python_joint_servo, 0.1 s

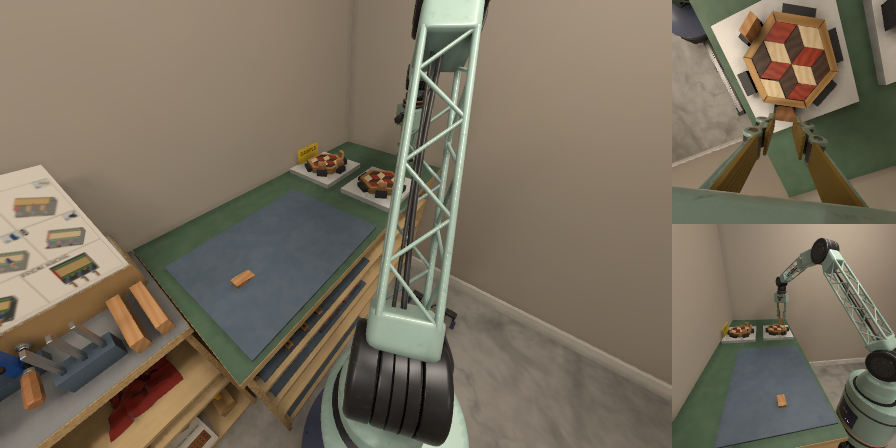R joints 66 42 76 -3 61 -124, 393 -840 128, -2 -4 -100, 87 -50 0, 34. Torso joints 23. Base. Head -52 41. Camera 32 144 601, 47 -59 -66, -79 -62 0
arm.servo_j([1.149, 0.732, 1.320, -0.045, 1.062, -2.173])
arm.gripper.move(0.034)
torso.move(0.023)
base.move(0.000, 0.000, 0.000)
head.move(-0.905, 0.716)

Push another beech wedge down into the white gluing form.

arm.servo_j([1.149, 0.740, 1.333, -0.045, 1.039, -2.172])
arm.gripper.move(0.025)
